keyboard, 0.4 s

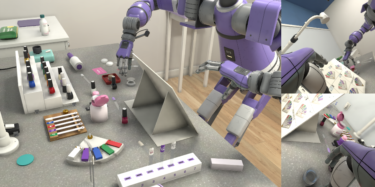R -64 537 1200, -1 100 0, -33 0 -94, 55, tips 15 12 124, 24 82 125, 7 82 125, -10 40 66. L 244 404 808, -45 73 51, 60 68 -43, 96, tips 15 12 123, 21 -106 124, 4 -106 125, -13 -107 122. Base. Camera 613, 0 48 88, 100 -1 0

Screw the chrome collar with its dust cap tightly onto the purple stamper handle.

R> d15 f27 s5 x1
